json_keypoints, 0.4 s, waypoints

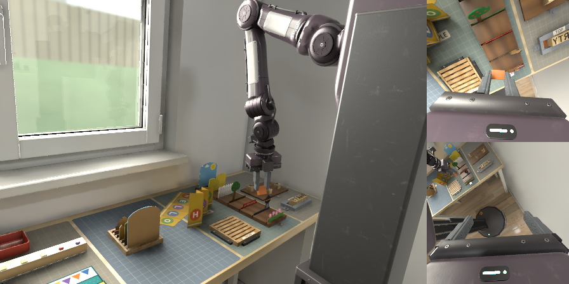R 373 -114 470, 0 54 -84, 93 -31 -19, 110. L 100 425 131, 15 6 -99, 92 -37 11, 27. Base. Camera -612 -185 486, 60 76 -23, 79 -60 9
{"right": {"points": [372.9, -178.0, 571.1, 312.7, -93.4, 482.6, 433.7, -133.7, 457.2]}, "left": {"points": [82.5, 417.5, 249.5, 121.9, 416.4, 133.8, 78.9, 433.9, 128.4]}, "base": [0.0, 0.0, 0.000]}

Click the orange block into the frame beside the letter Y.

{"right": {"points": [372.9, -178.1, 571.2, 312.7, -93.6, 482.7, 433.6, -133.9, 457.3]}, "left": {"points": [161.4, 422.8, 237.9, 214.7, 416.8, 129.1, 195.2, 446.2, 123.7]}, "base": [0.0, 0.1, 0.000]}
